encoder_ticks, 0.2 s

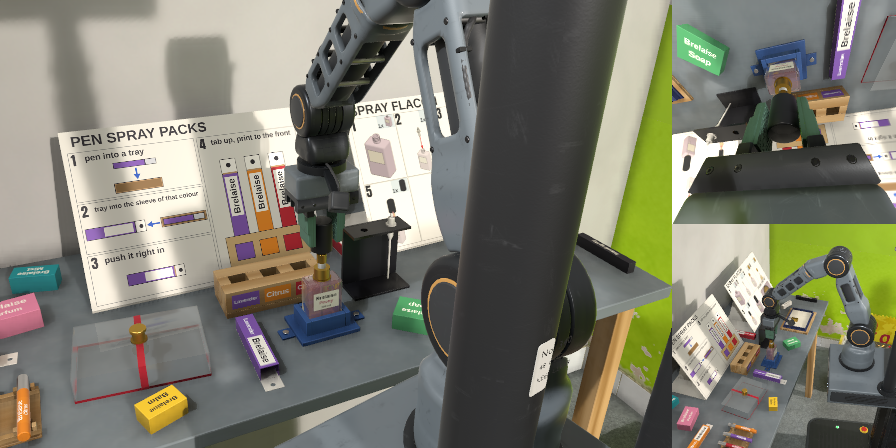R joints 10 18 117 0 45 1, 450 -71 170, 1 0 -100, 19 98 0, 32. Torso joints 516. Base. Camera -219 390 586, 72 -53 -44, -58 -81 1
2166,2248,3378,2048,2561,2056,32,516,0,0,2048

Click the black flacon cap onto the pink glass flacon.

2167,2254,3373,2049,2566,2054,0,516,0,0,2048
